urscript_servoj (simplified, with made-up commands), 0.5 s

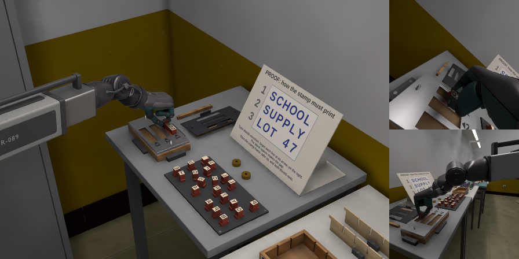R joints -27 82 85 -23 -37 31, 693 292 56, 20 3 -98, 97 15 20, 0, tips 16 37 121, 16 63 122, 7 33 70, -8 29 64, -17 31 57. Torso joints 693. Base. Camera 237 -1026 963, 32 76 -56, 91 -41 -4
servoj([-0.4701, 1.4251, 0.085, -0.4017, -0.6449, 0.5382])
rq_move(255)
set_thumb([0.016, 0.037, 0.121])
set_index([0.016, 0.063, 0.122])
set_middle([0.007, 0.033, 0.070])
set_ring([-0.008, 0.029, 0.064])
set_little([-0.017, 0.031, 0.057])
set_torso([0.693])
set_base([0.000, 0.000, 0.0000])

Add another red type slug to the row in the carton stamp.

servoj([-0.4520, 1.4586, 0.114, -0.2569, -0.8157, 0.4115])
set_thumb([0.017, 0.047, 0.117])
set_index([0.018, 0.052, 0.119])
set_middle([0.007, 0.032, 0.070])
set_ring([-0.008, 0.029, 0.063])
